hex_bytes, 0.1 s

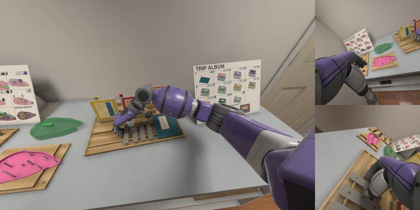R -150 423 319, -3 100 -1, -98 -3 -22, 26, tips 15 26 124, 21 67 125, 4 67 125, -12 68 121. L -423 87 -108, 0 100 0, 49 0 -87, 96, tips 15 12 123, 21 -106 124, 4 -106 125, -13 -107 122. Base. Head -29 39. Camera 449, 0 63 78, 100 0 0

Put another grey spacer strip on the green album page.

800800800800800800D1B8008138008007ED8008007F18008007EF800800800800800800800000800800800800800800800800800800800800800800800800800
